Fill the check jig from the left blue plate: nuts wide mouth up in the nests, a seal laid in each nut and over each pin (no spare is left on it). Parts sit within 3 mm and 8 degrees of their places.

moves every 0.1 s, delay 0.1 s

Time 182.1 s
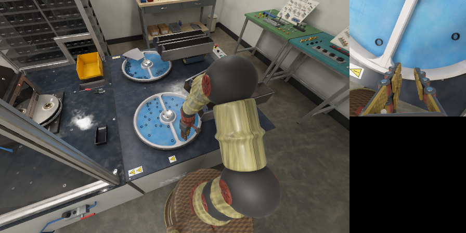C554 R513710361502600500568499573027e526550307

R453499524500505502500
R454499526500505502500
R454500527500504501500
R454500526501504501500
R454500526501504501500
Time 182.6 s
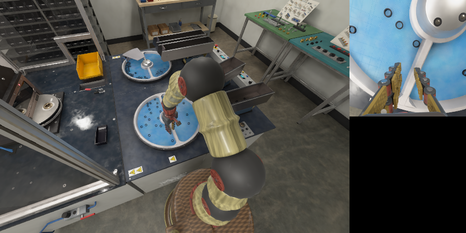C554 R487710374501600499574499567027e513556315

R454500526500504502500
R454500527500505502500
R458501524501505501500
R471508517
R486515508
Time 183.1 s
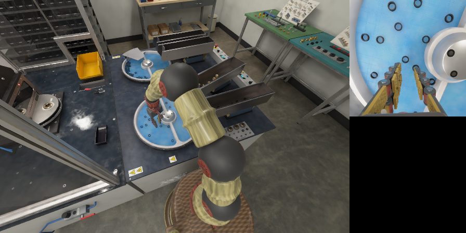C554 R463712387501600500580500560027e501565323

R496511503
hold
hold
hold
hold
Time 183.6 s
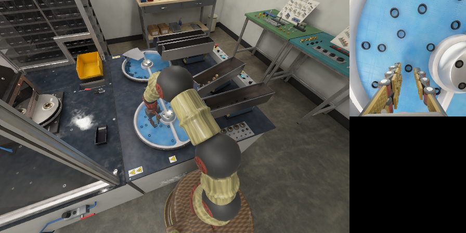C554 R461716389500600500580500561027e498569327

hold
R502499501
hold
hold
hold
R502504500
